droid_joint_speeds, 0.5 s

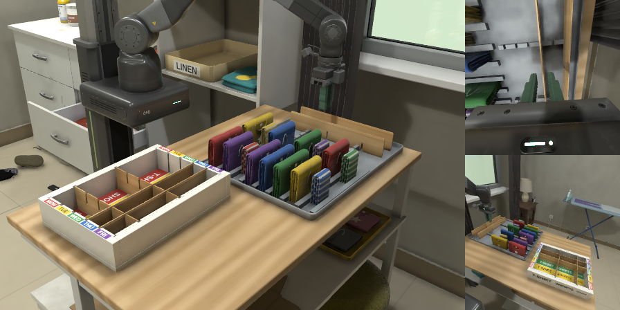R joints -31 57 64 0 59 30, 623 263 119, 0 0 -100, -1 100 0, 18. Torso joints 471. Base. Camera 1324 -944 638, -59 66 -45, 74 67 1

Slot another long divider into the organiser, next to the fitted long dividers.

[0.05, 0.29, -0.25, 0.00, -0.04, -0.05, 0.84, 0.000, 0.000, 0.000, 0.000]
